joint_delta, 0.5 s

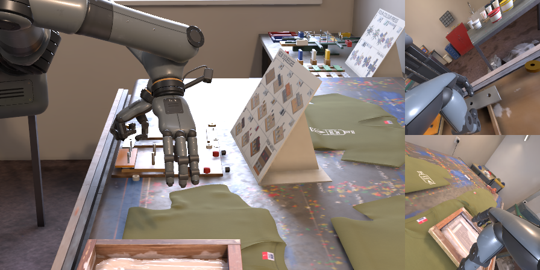R joints 60 128 -73 129 -104 87 -60, 320 -478 191, 0 1 -100, -17 -99 -1, 96, tips 17 -13 122, 29 106 123, 6 107 125, -18 107 121. L joints 85 56 -116 90 -59 80 26, 400 201 16, 0 0 -100, 99 -16 0, 14, tips 16 -25 108, 26 -67 108, 6 -44 66, -13 -41 58. Torso joints 695. Base. Camera -84 -1615 657, 35 88 -32, 93 -37 0

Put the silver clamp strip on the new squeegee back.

R500500500500500499499500 L556509524561530531560486t502493498i499507498m500499498r500500500 B500500500
